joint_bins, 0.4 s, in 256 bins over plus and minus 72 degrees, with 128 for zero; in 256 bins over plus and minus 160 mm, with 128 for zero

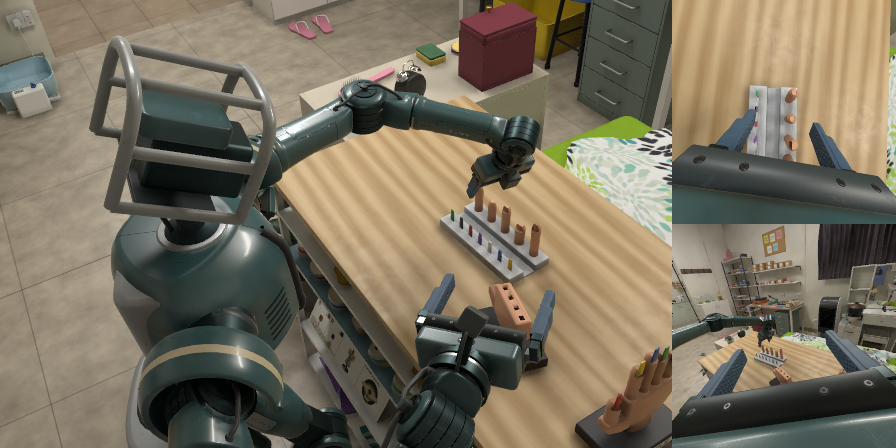R joints 50 85 -23 125 -40 34 -41, 411 -196 1241, 50 86 -7, 86 -49 13, 110. L joints 91 39 -100 63 -106 100 130, 556 397 913, -14 44 -89, 96 28 -1, 75. Torso joints 362. Base. Camera 242 -760 1878, -1 75 -66, 99 -7 -10

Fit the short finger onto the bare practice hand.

128 128 128 128 128 128 128 255 123 121 127 112 127 122 122 83 128 128 128 128
